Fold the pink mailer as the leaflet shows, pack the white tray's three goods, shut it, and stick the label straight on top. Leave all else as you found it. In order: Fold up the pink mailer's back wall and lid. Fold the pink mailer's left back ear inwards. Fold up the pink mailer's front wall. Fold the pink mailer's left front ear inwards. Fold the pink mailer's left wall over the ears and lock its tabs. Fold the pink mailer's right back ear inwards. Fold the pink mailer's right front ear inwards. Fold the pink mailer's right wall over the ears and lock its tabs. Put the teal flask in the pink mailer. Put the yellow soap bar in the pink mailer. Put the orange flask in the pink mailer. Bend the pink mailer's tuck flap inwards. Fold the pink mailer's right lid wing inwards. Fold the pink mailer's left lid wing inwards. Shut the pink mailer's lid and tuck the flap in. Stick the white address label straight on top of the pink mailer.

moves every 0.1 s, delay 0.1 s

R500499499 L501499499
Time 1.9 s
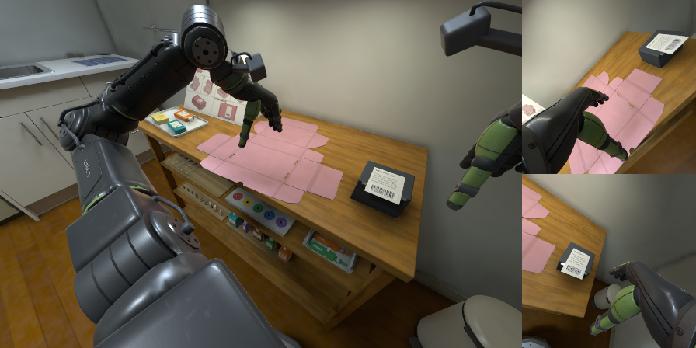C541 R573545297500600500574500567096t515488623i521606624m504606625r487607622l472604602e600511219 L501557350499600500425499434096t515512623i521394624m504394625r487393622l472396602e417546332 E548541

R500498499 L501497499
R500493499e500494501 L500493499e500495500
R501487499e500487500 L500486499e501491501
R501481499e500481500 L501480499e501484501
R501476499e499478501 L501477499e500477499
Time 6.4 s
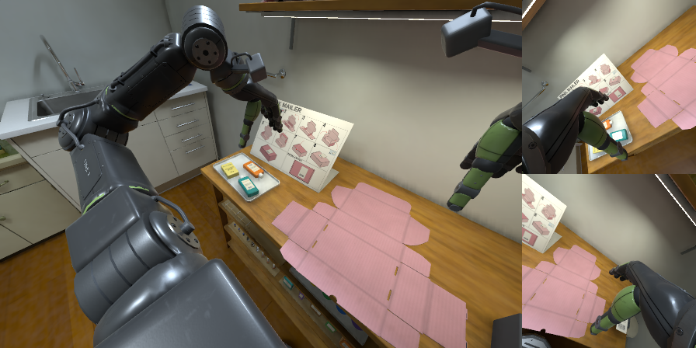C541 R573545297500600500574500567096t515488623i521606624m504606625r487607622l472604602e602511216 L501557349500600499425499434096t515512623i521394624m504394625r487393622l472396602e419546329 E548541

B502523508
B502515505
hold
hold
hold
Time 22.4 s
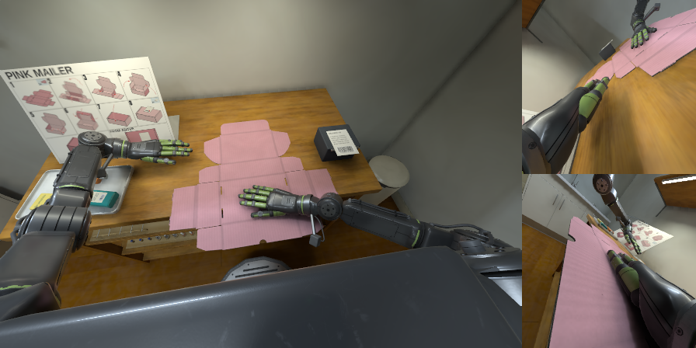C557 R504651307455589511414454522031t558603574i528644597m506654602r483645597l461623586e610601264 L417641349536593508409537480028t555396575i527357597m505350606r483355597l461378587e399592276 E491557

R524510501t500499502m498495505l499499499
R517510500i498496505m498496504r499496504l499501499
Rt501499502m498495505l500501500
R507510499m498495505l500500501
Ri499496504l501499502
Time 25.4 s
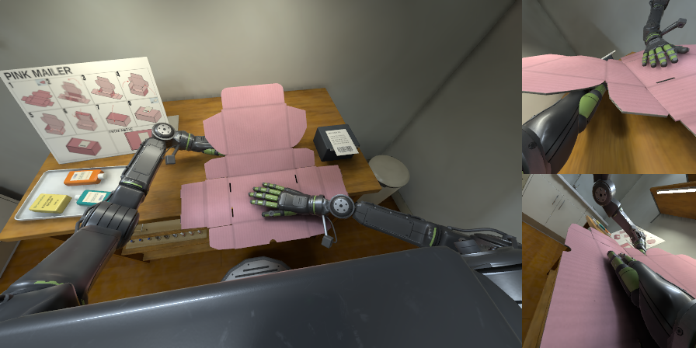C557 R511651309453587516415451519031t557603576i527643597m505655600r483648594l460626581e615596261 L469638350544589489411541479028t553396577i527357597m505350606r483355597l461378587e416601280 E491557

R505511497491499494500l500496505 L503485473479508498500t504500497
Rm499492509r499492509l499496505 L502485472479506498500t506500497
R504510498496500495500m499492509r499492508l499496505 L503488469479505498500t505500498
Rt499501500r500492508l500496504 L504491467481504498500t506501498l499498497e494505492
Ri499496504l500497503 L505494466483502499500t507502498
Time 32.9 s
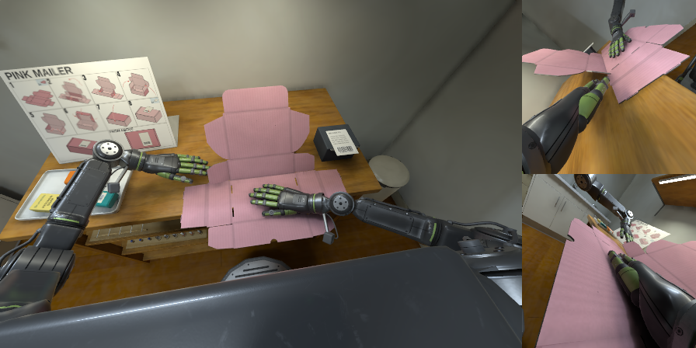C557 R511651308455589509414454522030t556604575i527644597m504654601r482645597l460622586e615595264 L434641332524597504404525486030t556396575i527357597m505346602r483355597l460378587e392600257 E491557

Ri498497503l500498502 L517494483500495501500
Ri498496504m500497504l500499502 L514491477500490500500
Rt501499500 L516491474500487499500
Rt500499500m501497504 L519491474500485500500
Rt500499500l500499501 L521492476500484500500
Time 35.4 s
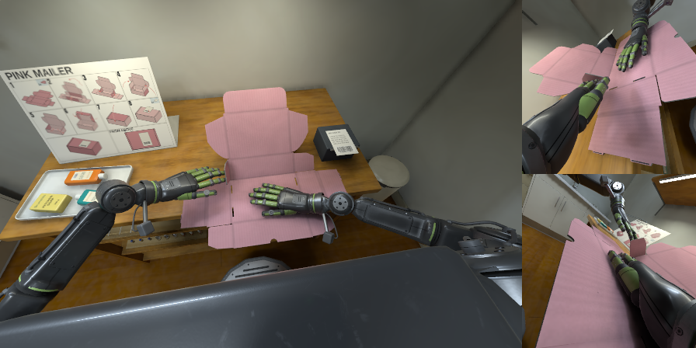C557 R511651308455589509414454522030t557603574i527644596m504654601r482645596l459625582e615595264 L449635312520597513419524446031t556396575i527356597m505344597r483355597l460378587e386602230 E491557

Rm501494507l501498503 L459496491500508499500m499501503
R504510500r499494507 L477499486500506499500m499501503
R504507500l500499501 L497503476501504498500m499502503
R504498500r499494508 L511507459502502497500e491478465
R506493502498498496500i500496504r500493508 L518510445502502496500m500501501e486462460
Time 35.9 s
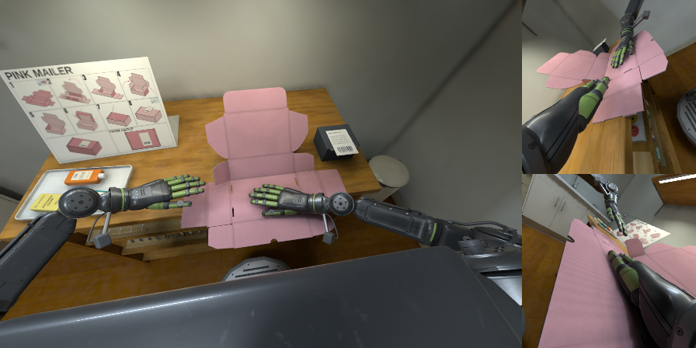C557 R512650307456589509414455522029t556603575i526642598m504653603r482644599l460623585e616594264 L438635299525596513415528456030t556396575i527356597m504347602r483355597l460378586e378589216 E491557

R511494509499492497500 L522511440502502495500l500499499e491463461
R516497517500484499500t500500499i501500500r499498502 L526511442502502494500e500475462
R522499526501476501500i500503497r499498501 L530512443502502494500l500499498e509487462
R525499530502473502500i500503496m500499501r499499501 L534512444502502495500l499498498e515495461
R516502520501483502500m499502498r500499500 L538513448502502495500e520503463
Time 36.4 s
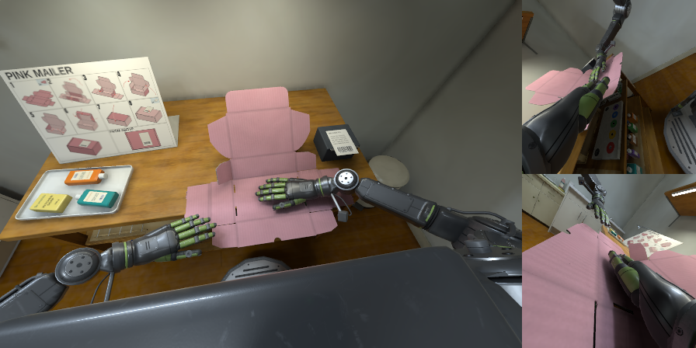C557 R521649317455589496411455493027t556604574i526642598m505648607r482639603l460623585e612595271 L452640269535592517417539460030t556396575i527356597m504347602r483355597l460377586e379577195 E491557

R505507508500493500500m499504496r500504496 L541514453501502495500e523509467
R500512501i500501499m499504495r501502497 L541516464501502494500l501500500e525517474
R500513500i500501500r501504496 L539521476502501494500l501501501
R501510499t502500500i500499501 L537534490503501493500
Rt502499501i500499501r501501499 L537542501503501492500
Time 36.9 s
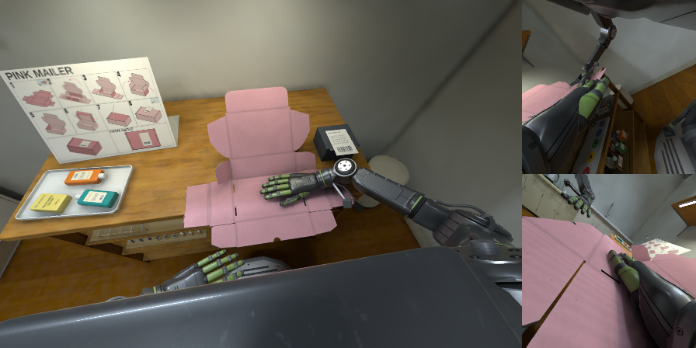C557 R522652319454589494412454487030t556604573i527644596m504654601r482646597l460623585e609598274 L472649253543588520420548463030t556396575i527356597m504347602r483355597l461377585e390584184 E491557

Rt499500501 L535530511502501494500
R500509500i501499502l500499501 L531513518
Rt498500502m500499502r500499501 L522501527500500499500
Ri501498503l500499502 L515496530
Ri501499502m501498503r500498502l500500501 L507490519499500501500
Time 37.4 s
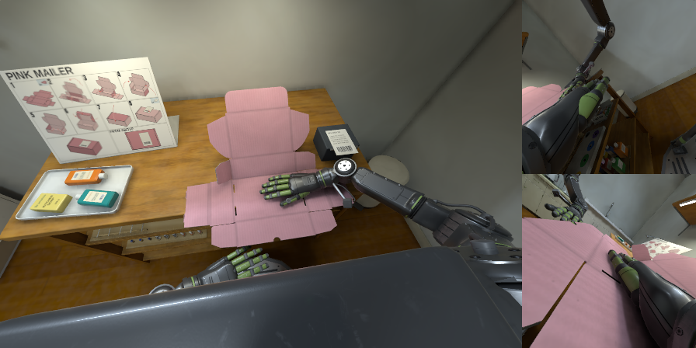C557 R522652319454589493412454487031t557604573i526645596m504655600r482646596l460623585e609598274 L488659262550584523424555466030t556396575i527356597m504347602r483355597l461377585e406604187 E491557

Ri501499501 L501484507499501502500
Rt498499502i501498502 L497479502499501503500
R500509500500500499500i501498502l501498502 L496475503498501504500
R500509500t498500502r501498502 L494472506498503505500
Rt498500502i500498502r500498502 L493471511498505506500l499499499e497504511
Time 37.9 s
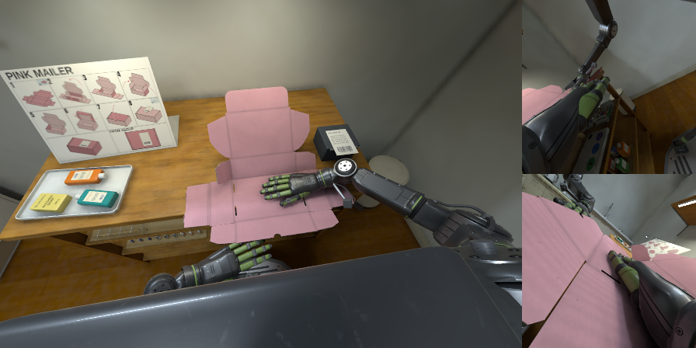C557 R522652319454588493413453487030t555604574i527643597m505654602r483645597l461622586e609598274 L487649265544588518419548466030t556396575i527356597m504347602r483355597l461378586e403605192 E491557

Rr500498503l500500499 L491472517497506508500l499499498
Ri500499500r500499502 L490475521497506508500
Rt500499501i501499499l500501499 L489481525498506508500
Ri502499499m500499501 L489487528500506508500
Rt499500501i502499499 L490493529503505508500l498497497
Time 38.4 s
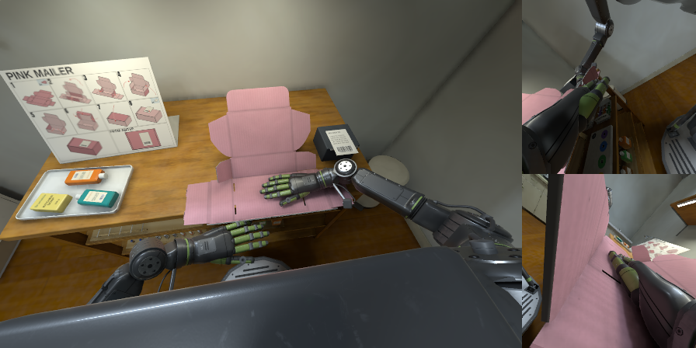C557 R522652319453588493413453488030t555604575i526643597m504654602r482645598l460623585e609598274 L482638275532594510409534474030t556396575i527356597m504347602r483355597l462379587e400611208 E491557

Ri502500498r501499501 L490498529506505509500
Rt500500501i503501497m500498501 L490503531509505508500l496497496
Ri504501496 L492506530509505506500l495498497e502506523
Rt499500501i504502496 L498509525507503504500l495498497e507507516
Rt498500501i502502495m502499501 L506509518504501502500l494499498e511508510
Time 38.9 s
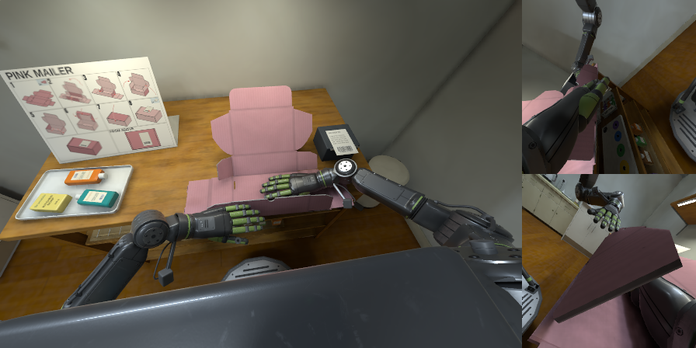C557 R522652319454588493412453488029t554605574i528644595m503653601r482645597l460623585e609598274 L477639288522596520404525486030t556396575i527356597m504347602r483355597l463376584e400613219 E491557

Rt501499501i499500500m502500501 L513508513502500501500l494500499
Ri498498503 L514506508l494501500
Rm501499502 L504502499498499499500l496502502
Rt503498502i499499503m501497504r501498503 L493499490495499498500
L483496482493498498500
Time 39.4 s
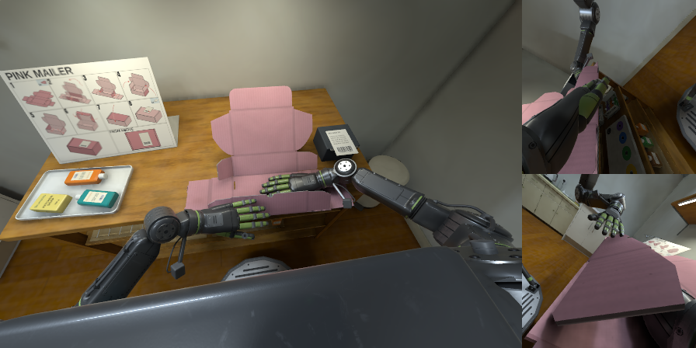C557 R522652319454589493412454488030t554605574i527644595m505654601r482646597l460623585e609598274 L481641291522595523404525487030t556396575i527356597m504347602r483355597l458374581e404616222 E491557

Rr501498502 L477495478491498497500l499503503
Rt503498501i499500500r501497503 L474496476491498497500
R500509499i499499500m500498502r501498502 L473496477492498497500l500503503e477475476
Rr501498502 L472498477493499499500l500502503e478473475
Rm500498503r501497502 L472501478494499500500l500502503
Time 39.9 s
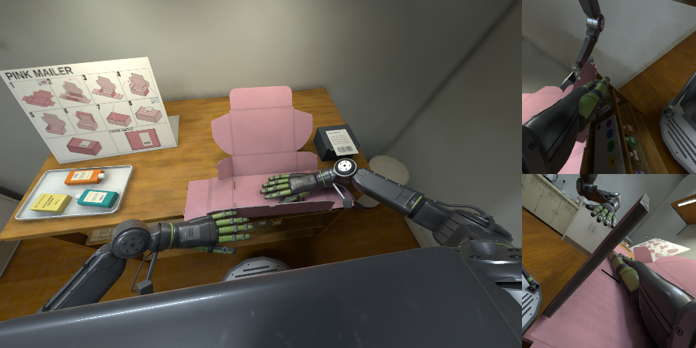C557 R522652319454588493412453488030t555604574i527644597m505654602r483645597l460623585e609598274 L469638278526596511406528481030t556396575i527356597m504347602r483355597l458378585e393606212 E491557

Ri499499501m500497503 L470505479495499501500l500501502
Rt504498501i500500499m499498502r500498502 L469508481496500502500l501500500
Ri499499500m499497503r500497503 L468510486498500502500l502499499
Ri500500499m499497503 L470509495l502500500
Ri500499500r500497504 L478500512500503501500l501501500
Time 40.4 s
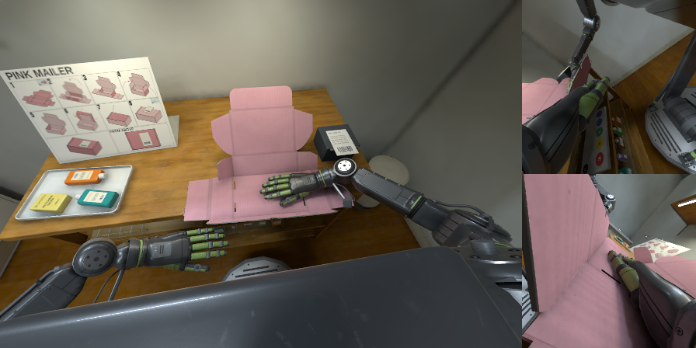C557 R522652319454588493413453488030t556604575i526643597m504653602r483644597l460623585e609598274 L452642268524597505405525479030t556396575i527356597m504347602r483355597l460380588e382589201 E491557

Ri500500498 L487491527500506500500l500498497
Ri500501497 L493487537499507500500
Ri501501496r501498502 L497487539499509500500l499496495
L502488539500510500500r500501502
Ri501502496 L507489538500511500500r499501502
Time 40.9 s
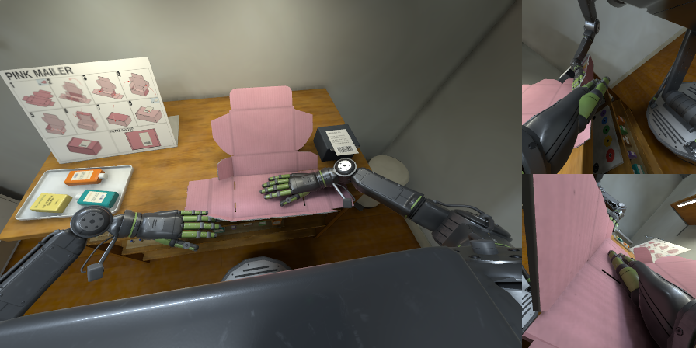C557 R522652319454588493413453488030t556604574i527644595m504653602r483645597l460623585e609598274 L447637285525597501403525494030t556396575i527356597m504347602r484356598l461380589e381595220 E491557

Ri500499501r500498503 L511490536500512501500r498500500
Ri500499502 L513491531500512501500r497498498
Rt502498501i500498504 L515494523500511500500
L515498513500509500500r497498497
Rt501498501i500499501r500498502 L510500506500506500500r500500499
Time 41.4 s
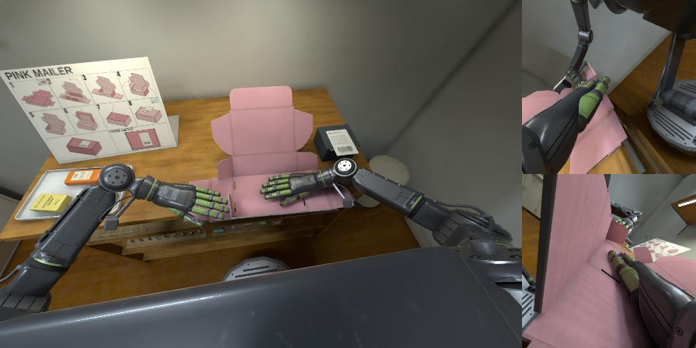C557 R522652319454588493412453488030t556604574i527644596m505654602r483645597l460623585e609598274 L453634298524597496404525513029t556396575i527356597m505348603r481355597l461380589e387602239 E491557

Rt501499501 Lm499499499r501500500
Ri499499501
Rt503498501
Rt502499501i499499502 Lm498499499
Rt502499501 L497500499500498500500
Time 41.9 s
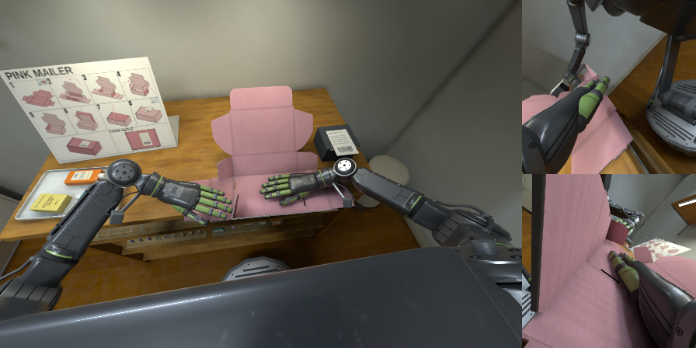C557 R522652319454588493412453487030t555604574i527644596m505654602r483645597l460623585e609598274 L455634299524597495405525517030t556396575i527356597m505347602r482355597l461380588e389603243 E491557

Rr499498503 L483501492500492500500
Rt503498501i500499501m499497504 L469502484500486499500m499499499
Rr499498502 L464503478500482498500
Rr500495505 L465504476500479498500m501500500e476466443
Rt502499501r500493506 L475505475500478498500m501501501
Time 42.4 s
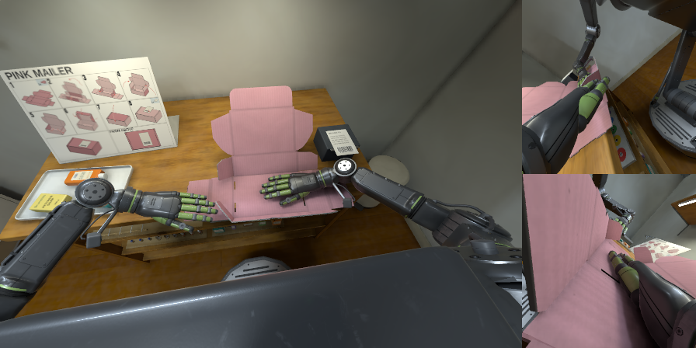C557 R522652319454588493412453487030t555604574i527644596m504654602r482645598l460623585e609598274 L442635292527596501404527495030t556396575i527356597m503346601r482355597l461380588e382597228 E491557

Ri500499501m499498503r500498501 L489507475501480497500
Rt502499500i500499501m499498502r500499500 L497508474501481496500e510490446
Rm499499502r500499500 L500510471502480496500e530507437
Rm500498502r500499500 L500513468502478495500e543509431
Rt502499501m499499501r500498499 L500516468503475494500
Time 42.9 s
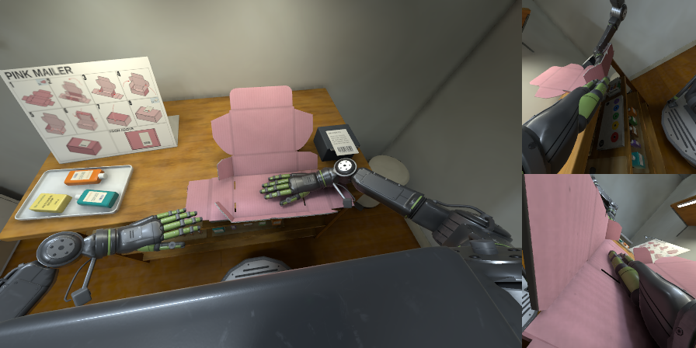C557 R522651319453588493413453487030t555604574i527643597m504653602r482644599l460623585e609598274 L437639278531594515415534460030t556396575i527356597m504347602r482355597l461380588e383587197 E491557

Rt501499501 L501520470504473494500
Rt502499501r500497501 L505529475505470494500
Rm500498502r500501497 L510539484507468493500
Rr500500501 L514537495506473495500
Rm501497503r500503496 L515526504504481497500
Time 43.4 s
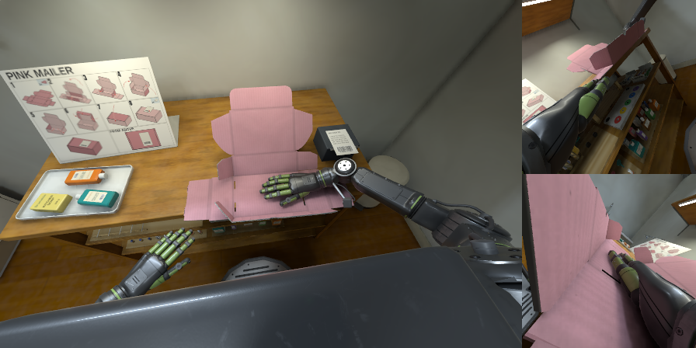C557 R522652319454588493412453488030t556604574i526644596m503654601r482645595l460623585e609598274 L439654266527587540452548427030t556396575i527356597m504347602r482355597l461380588e420592167 E491557

Rt502498501i501499502r501500501 L511512517502489498500
Rr501500502 L506502531501494499500
Rr500500502 L501494529500499500500
Rt501499501i500496504r500499502 L497488516500503500500
Rm500496504l499499501 L495483505500507500500
